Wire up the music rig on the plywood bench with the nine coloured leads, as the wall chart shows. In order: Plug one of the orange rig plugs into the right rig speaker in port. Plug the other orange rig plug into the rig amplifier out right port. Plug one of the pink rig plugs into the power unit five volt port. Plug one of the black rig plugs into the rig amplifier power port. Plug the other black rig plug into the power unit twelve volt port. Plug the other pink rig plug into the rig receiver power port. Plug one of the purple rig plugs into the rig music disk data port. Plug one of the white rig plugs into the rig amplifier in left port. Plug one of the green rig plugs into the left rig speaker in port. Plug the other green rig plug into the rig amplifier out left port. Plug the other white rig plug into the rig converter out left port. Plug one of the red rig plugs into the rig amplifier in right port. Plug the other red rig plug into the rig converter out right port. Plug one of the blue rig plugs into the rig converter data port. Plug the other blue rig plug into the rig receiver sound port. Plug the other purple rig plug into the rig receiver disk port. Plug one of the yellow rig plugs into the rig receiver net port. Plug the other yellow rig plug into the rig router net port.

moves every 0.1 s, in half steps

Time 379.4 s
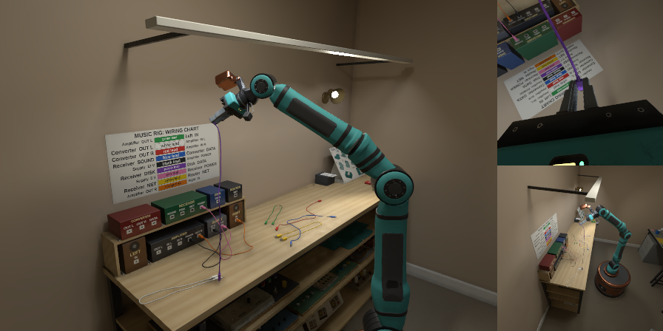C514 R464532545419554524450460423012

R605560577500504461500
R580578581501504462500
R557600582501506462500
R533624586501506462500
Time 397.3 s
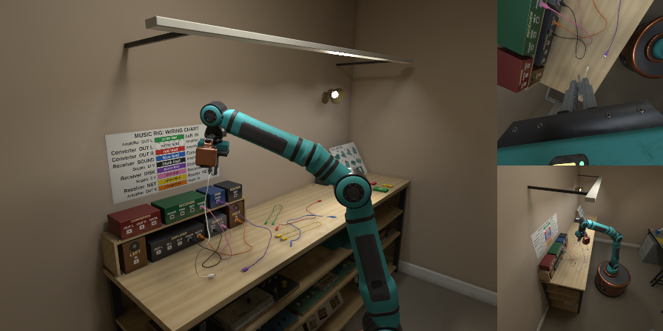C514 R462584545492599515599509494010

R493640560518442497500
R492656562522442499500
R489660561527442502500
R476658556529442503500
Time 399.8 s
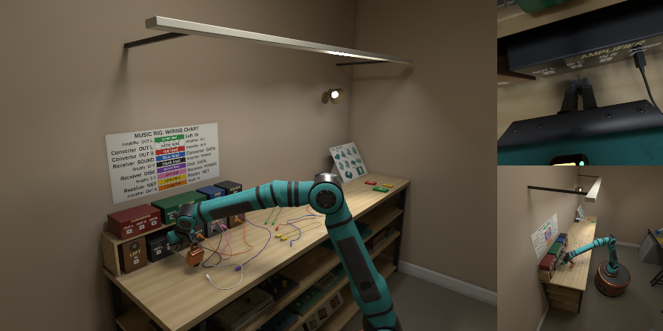C514 R412676569461584538569500572010

R501498502
R499498503
R494498507498500501500
R491498510
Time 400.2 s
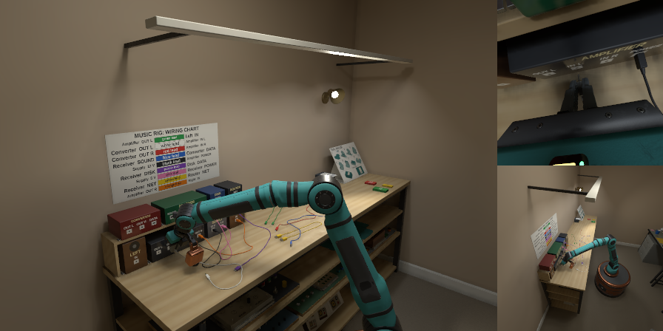C514 R411676570461584538569500572010

R490498511
R488498514
R488496514
R487494514
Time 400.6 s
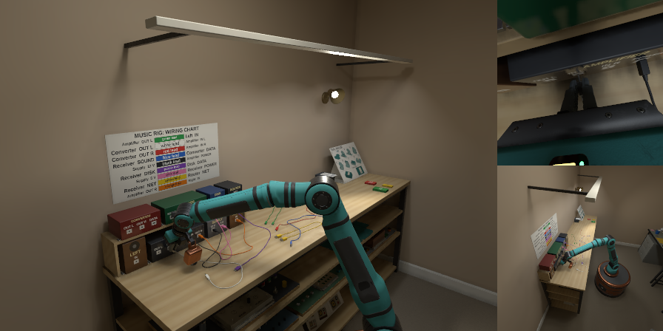C514 R409677572461584537569500572010

R487496514
R487498514
R490498511
hold
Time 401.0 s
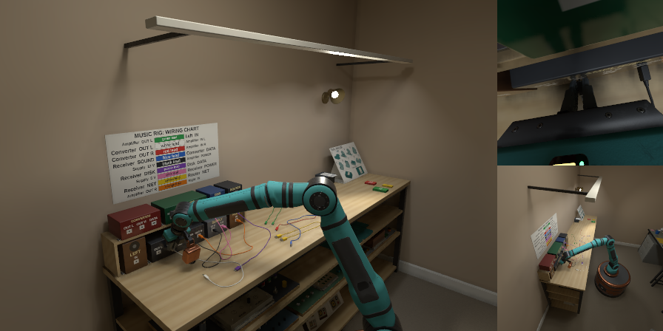C514 R408676573462585537570500572010

R499498503
R502498499
R505498496
R508498494
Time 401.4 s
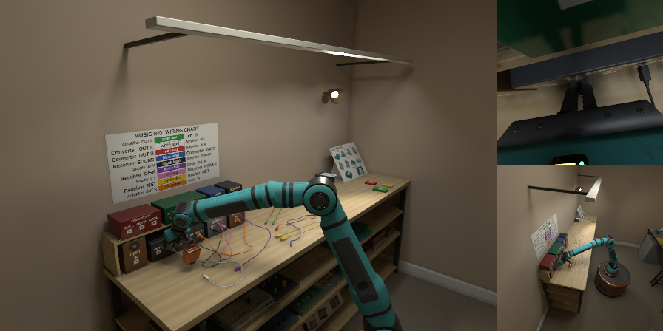C514 R408676573461584537570500572010

hold
hold
hold
hold
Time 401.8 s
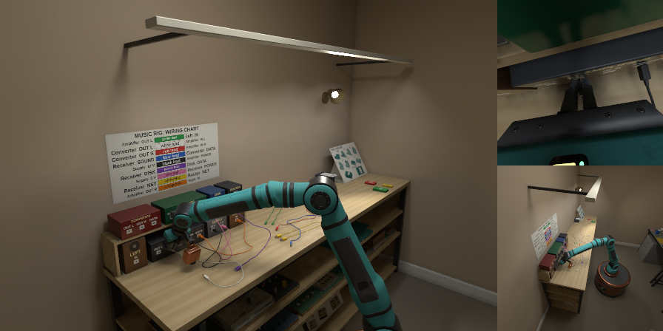C514 R408676573460584538569501572010

hold
hold
R504498498499500498513
hold
hold
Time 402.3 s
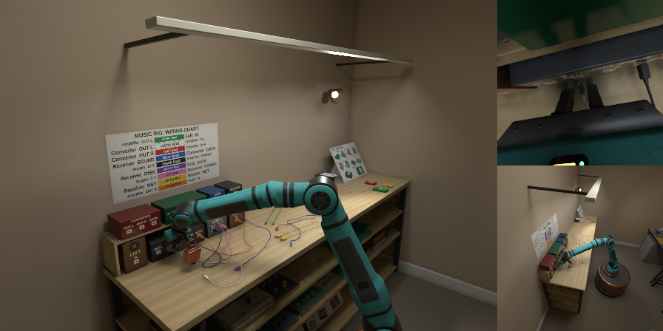C514 R408676573461584537569500572023

hold
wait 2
R506496498
R508496494501500502477
R510496493
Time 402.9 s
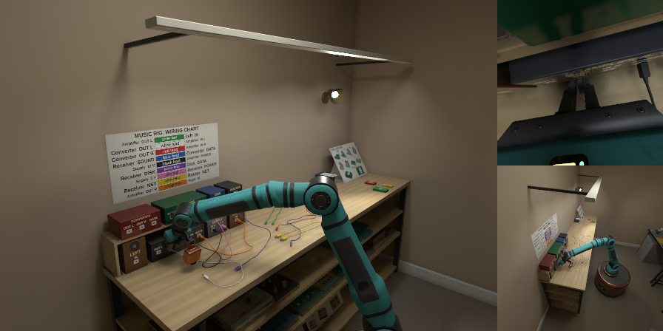C514 R409677572461584537569500572015

R510496493
hold
hold
hold
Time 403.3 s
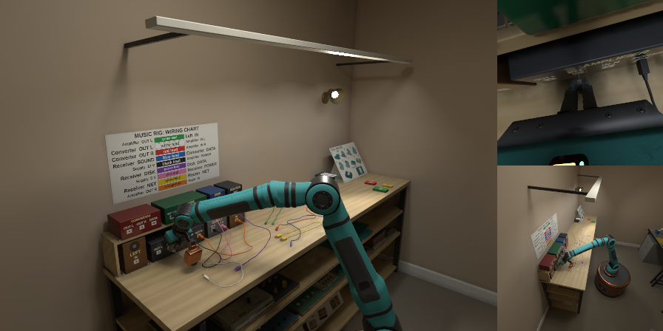C514 R410677571461584538569500572010

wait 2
R501496502
R498498505
R495498509
R491496510500500500500
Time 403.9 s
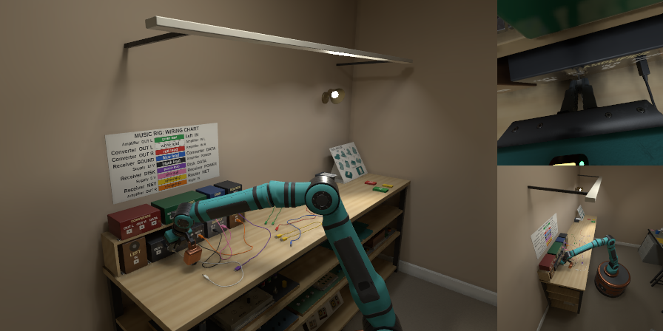C514 R409677572461584537569500572010

R488496514
R488498514
R490498511
hold
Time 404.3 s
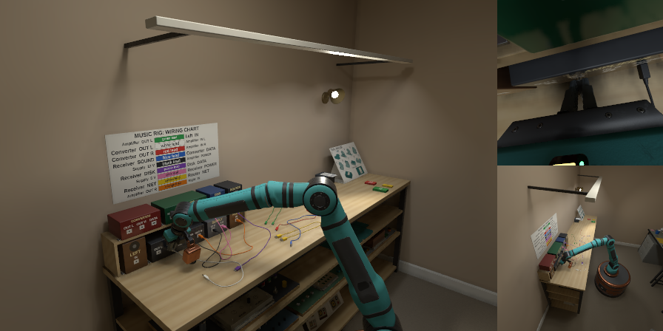C514 R408676573462585537570500572010

R496498506
R501498502
R504498498
R506498498
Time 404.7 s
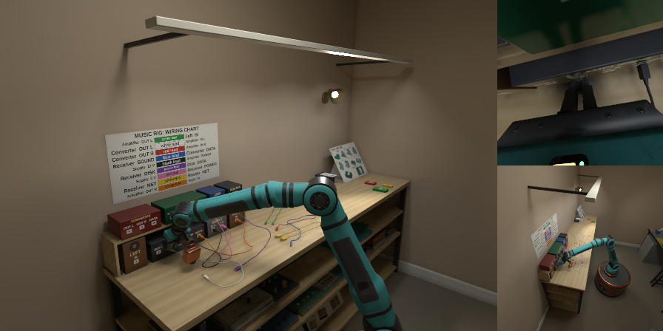C514 R408676573461585537569500572010

R506498498
hold
hold
R506498498500500500513
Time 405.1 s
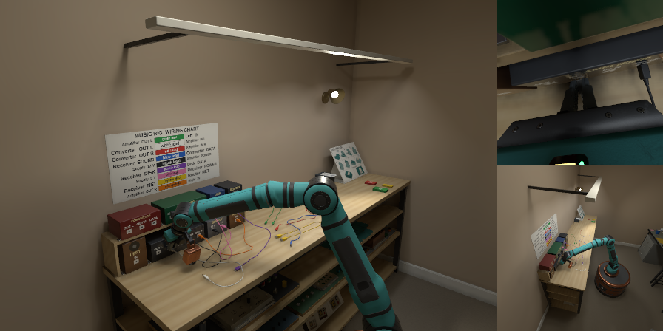C514 R408677573461584537569500572010

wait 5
R503496501
hold
hold
R504496500
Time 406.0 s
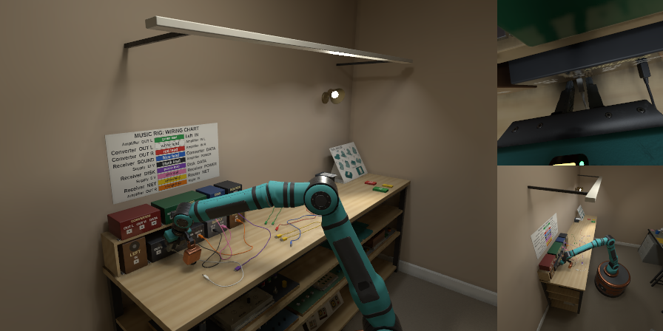C514 R409677572461584537569500572023

R506496498500500500477
hold
R506498498
hold
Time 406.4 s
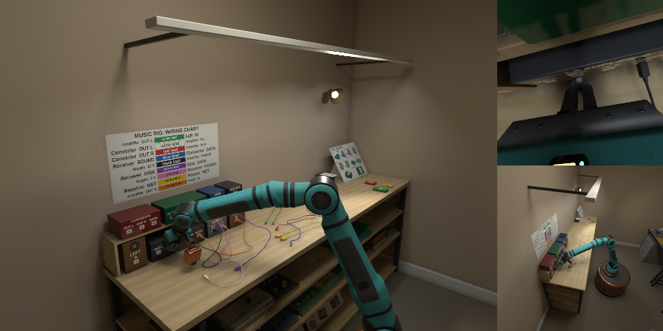C514 R409677572461584537569500572010

hold
hold
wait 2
R504498498501500502500
R502498499504500505500
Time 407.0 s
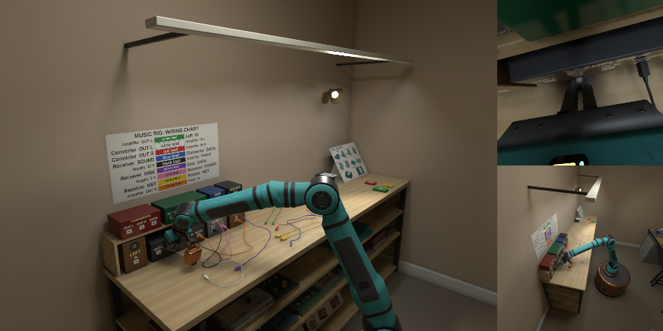C514 R409677572460584538569500572010

R502498499504500505500
R499498503504500505500
R496498506
R491498510
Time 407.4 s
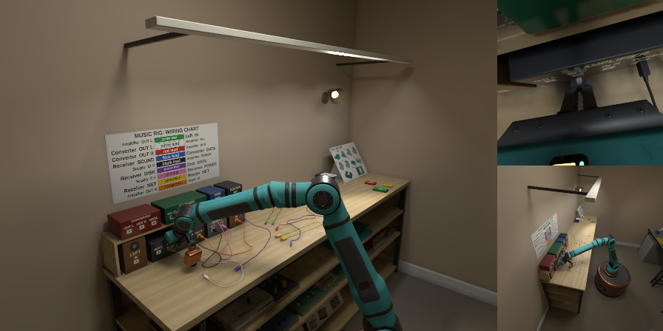C514 R409677572459582540569500572010

R490498513
R488498514
R488498512
R490498511
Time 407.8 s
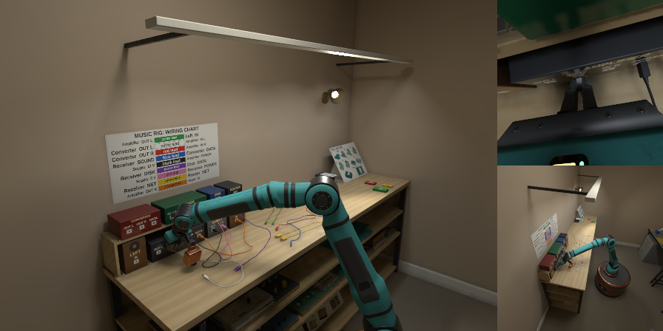C514 R409677572460583539570500572010

hold
hold
hold
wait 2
R497498508501496502500
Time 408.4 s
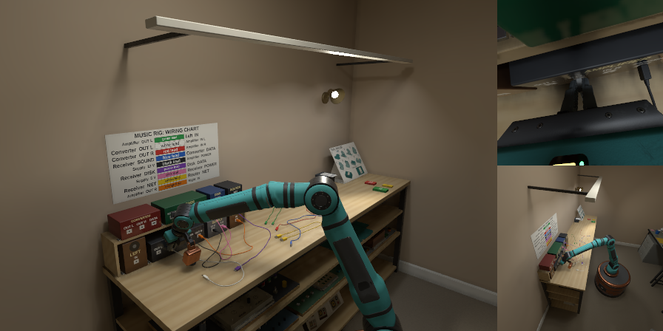C514 R408677573459583539569500572010

R497498508501494502500
R495498509501494502500
R495498509501496502500
hold
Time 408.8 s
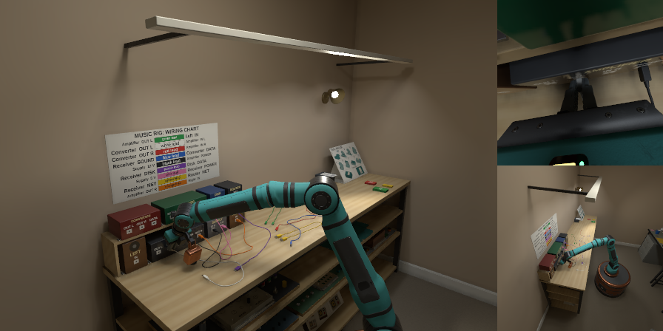C514 R408677573459583537568500574010

hold
R494498507503498503500
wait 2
R498498505
R500498504
R501498502
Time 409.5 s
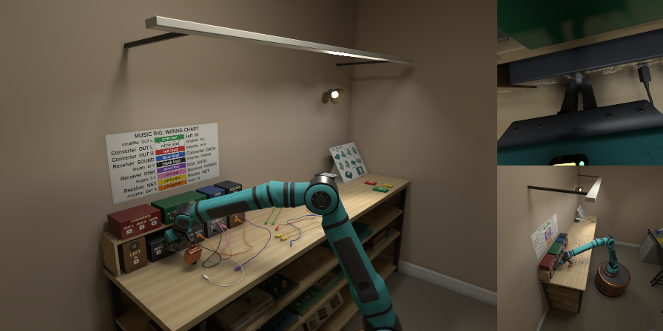C514 R408677573459583537567500574010

R503498501
hold
R503498501
hold
hold
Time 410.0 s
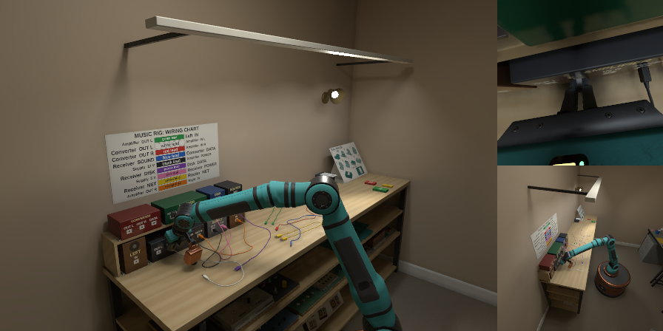C514 R408677573458582538567500574010

R503498501500500500513
hold
hold
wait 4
R506490498
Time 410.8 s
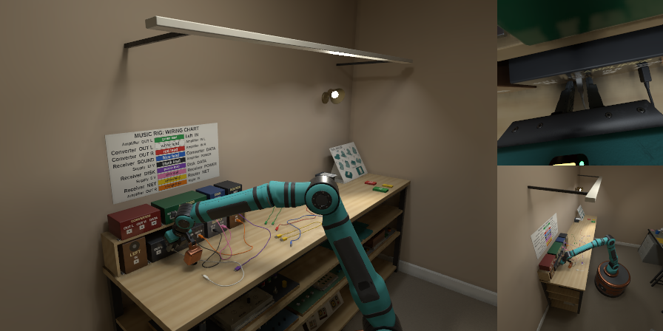C514 R408677573458582538567500574023

R512482493
R530464478500502500500
R549446466500506500504
R580432463500520500500
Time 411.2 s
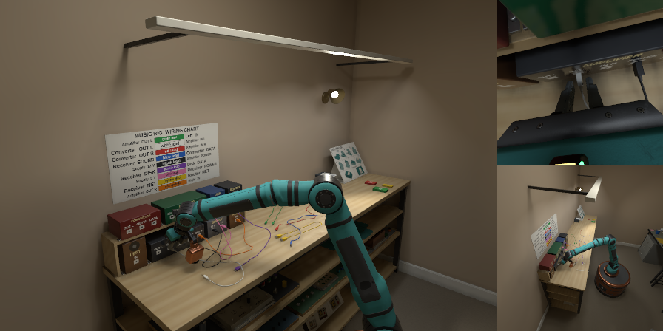C514 R412673570458582538568500574026

R610432472497538499500
R641440489495566498500
R664450506489588494500
R680460518481604491500
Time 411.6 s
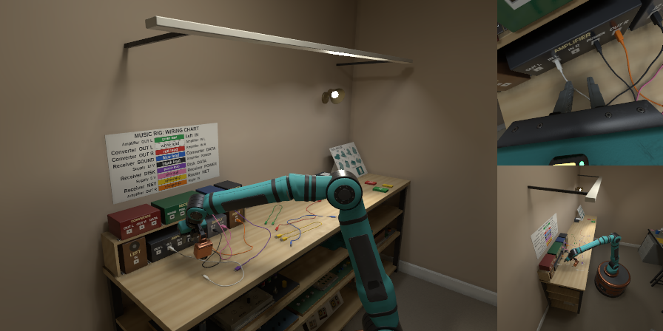C514 R429664567468583545583501556027

R685468525475612491500
R684472528469616494500
R677474531466618497500
R668478537468618503500
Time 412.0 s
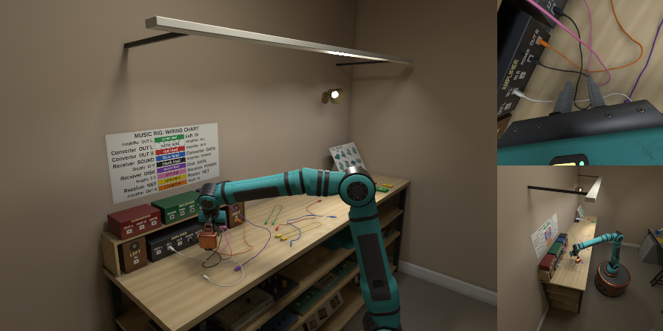C514 R458659570499591542600502497027

R658482543472618506500
R646488550478618509500
R636490559484618509500
R629494567490618507500
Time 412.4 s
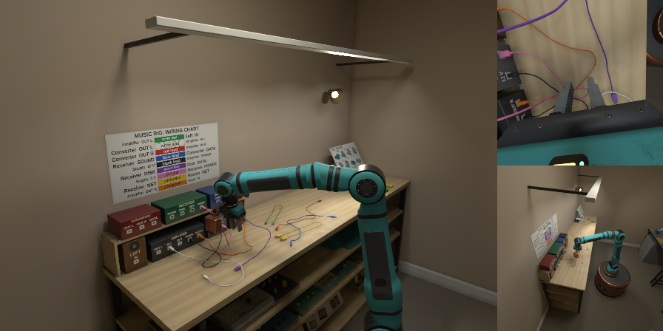C514 R483656577517596521576501435027

R622496572493616505500
R616498577498616501500
R611500581499616498500
R606504585499616494500
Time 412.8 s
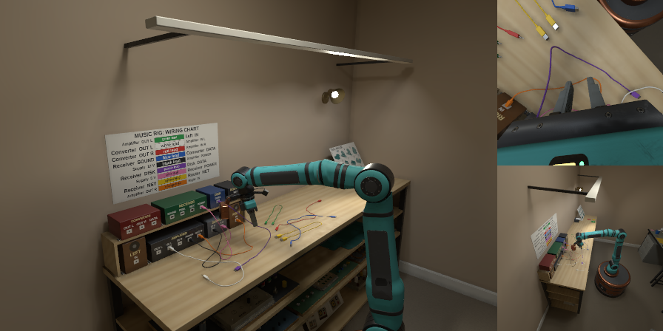C514 R505656590522597502511500401027

R600508592499614492500
R592512598496614486500
R585514601492614482500
R574518607486614478500
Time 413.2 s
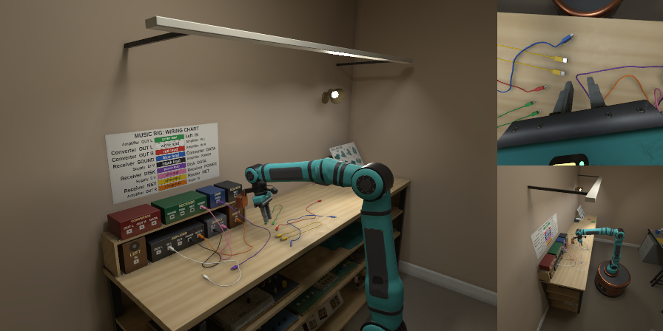C514 R519657603524596486454499411027

R566522613480614478500
R555526622476614480500
R546530628474614485500
R534538635476612491500
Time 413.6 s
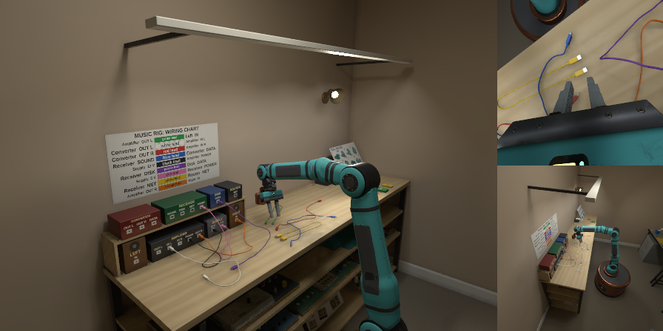C514 R531662625514590458406499466027

R524544638481608495500
R511552626487592499500
R497556610494572501500
R482552584498544501500
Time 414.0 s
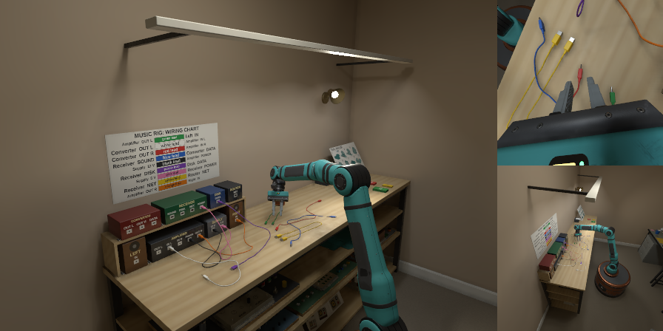C514 R534669644491585448401500517027

R471546560502524499500
R474532535
R480518519
hold
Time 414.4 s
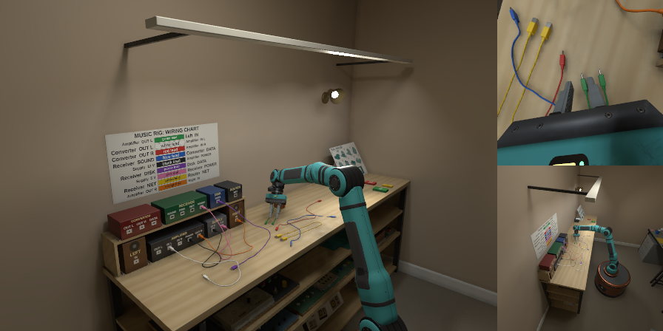C514 R530677654484585450405500531027

hold
hold
R499498498
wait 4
R500498496
hold
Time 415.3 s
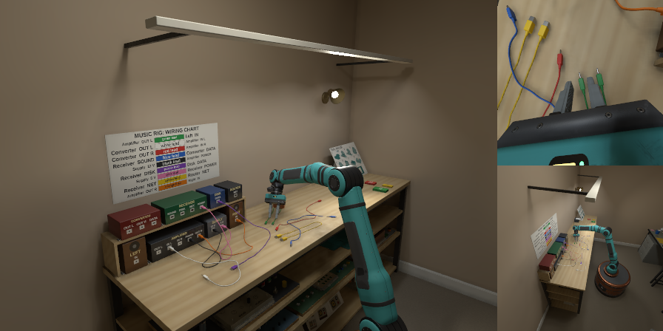C514 R529677655484585450405500531027

hold
R498502496500498500500
R498508496
R498520496500496500500
R500528496500496500500
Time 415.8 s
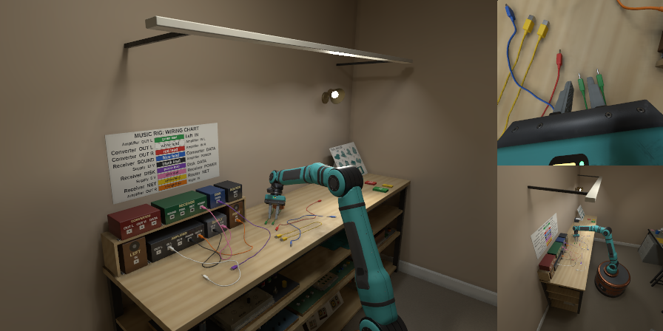C514 R529679655484585450405500530027

R501532497
R501530497
R501520497
R501512497
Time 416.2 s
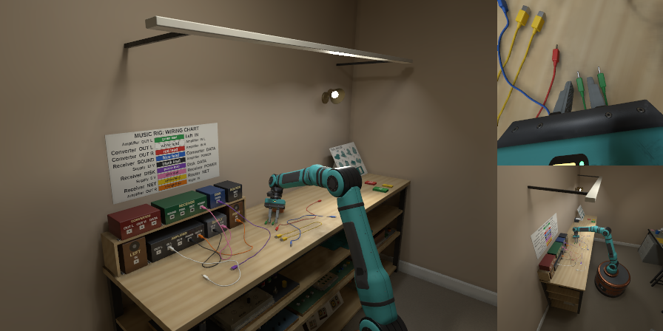C514 R529684655485585449404500529027

hold
hold
hold
R501496497500500500473
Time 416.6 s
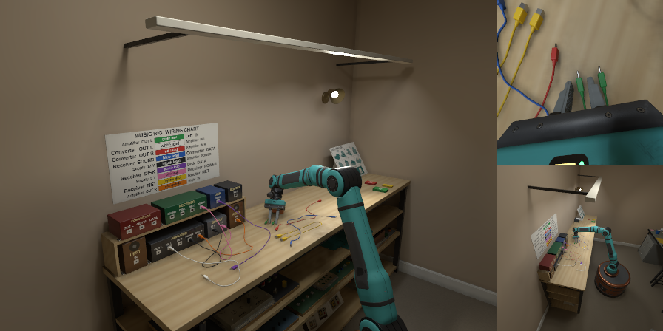C514 R529685655485585450404500529026

hold
hold
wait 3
R499494498
R499486498503500501500
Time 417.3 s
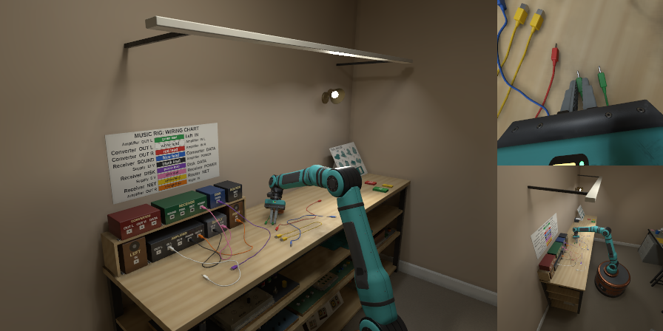C514 R529685655485585449404500529010

R501466497506500504500
R502442499511500506500
R504410498520500511500
R506384499528500514500
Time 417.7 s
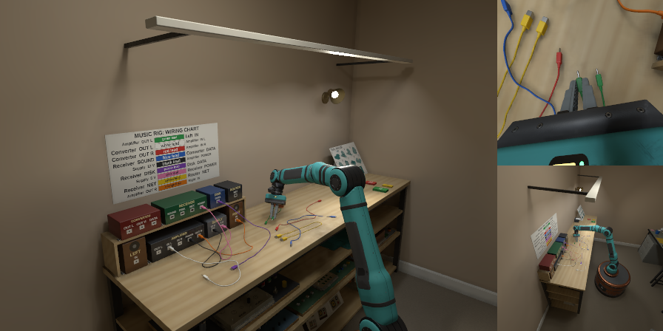C514 R529675655482588456404494529010

R508354499536496517500
R512336497540492518500
R514326498544482516500
R514322498546474511500
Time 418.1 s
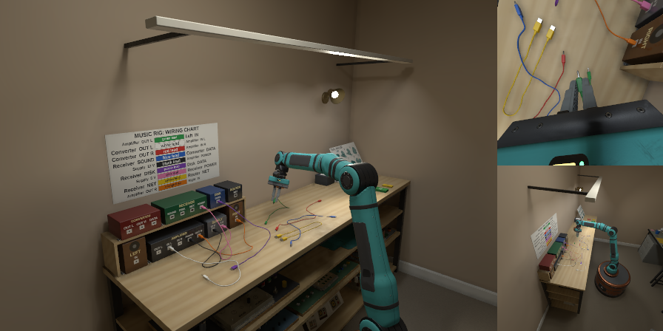C514 R531649655475594475404480519010

R514320498549468507500
R516318497552464504500
R517318499557462501500
R517316499562462502500
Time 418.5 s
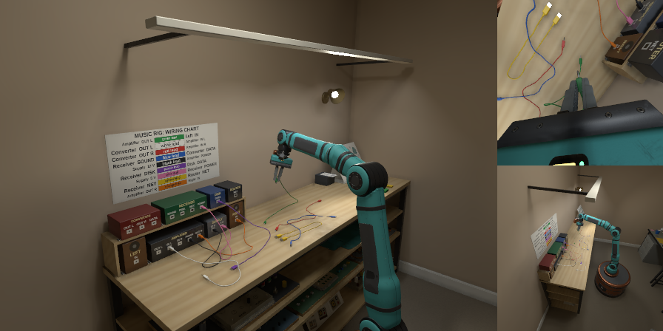C514 R534619656476597499403476492010

R516316502568462501500
R514314503572464501500
R514312503575466503500
R512310503577468502500
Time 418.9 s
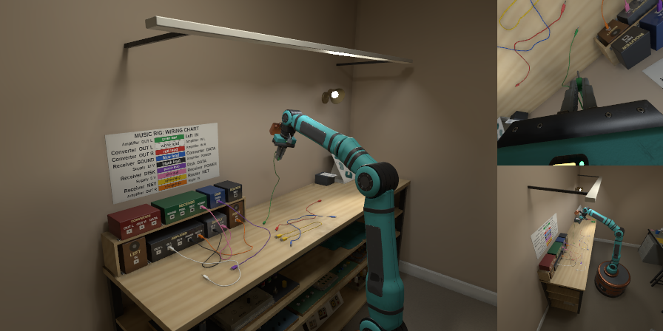C514 R536589656473591533408485464010

R512308503576470500500
R513306501575472498500
R513308499571472493500
R514308496565474489500
